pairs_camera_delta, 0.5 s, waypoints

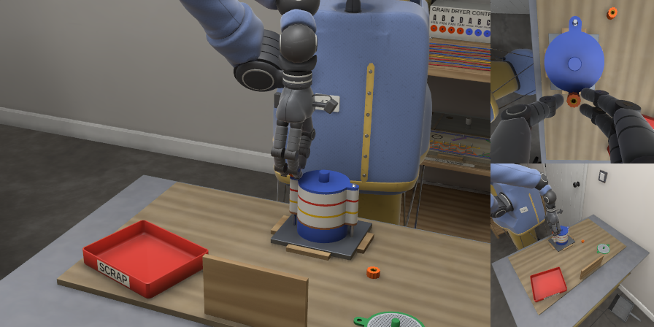R 108 1 1710, 1 91 41, -46 36 -81, 29, tips 0 -26 177, 15 24 178, -15 25 178. Base. Camera 874, -1 -91 -41

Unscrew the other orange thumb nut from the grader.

position x=+1 y=+1 z=-2 rotation rx=+0.2 ry=+50.0 rz=+22.4 grip=+3 thumb thumb_x=+0 thumb_y=-1 thumb_z=+0 index index_x=+0 index_y=+2 index_z=+0 middle middle_x=+0 middle_y=+1 middle_z=+0 | base forward=+0 left=+0 turn_left=+0.0
